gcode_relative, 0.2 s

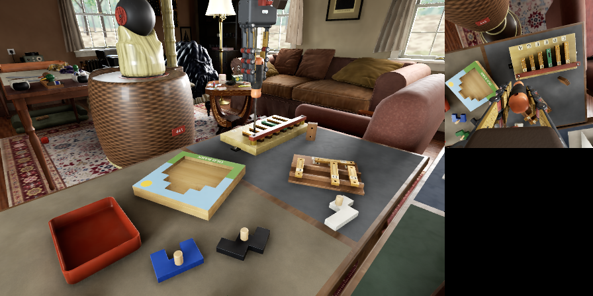R 480 64 243, 1 0 -100, 32 95 0, 35. Camera 850 -544 348, -57 70 -43, 78 63 -1

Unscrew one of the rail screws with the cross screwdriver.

G91 G1 X1.4 Y1.2 Z1.0 A0.2 B-0.2 C-25.4 S26.3
